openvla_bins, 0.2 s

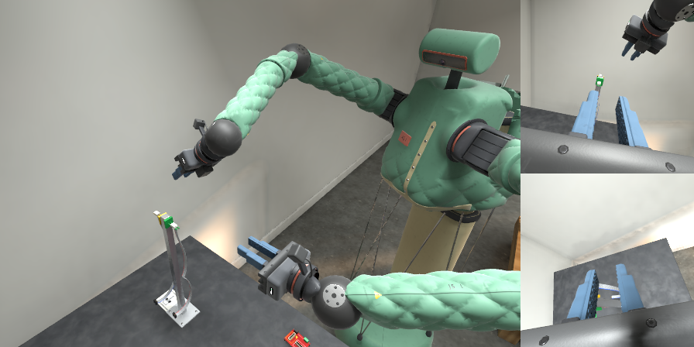R -222 1 846, -65 41 64, 62 -20 76, 24. L -26 157 641, -77 -33 55, 64 -39 67, 24. Camera 1737, 1 -86 -50

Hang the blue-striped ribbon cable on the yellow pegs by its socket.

128 128 128 128 128 128 56 128 128 128 128 128 128 56
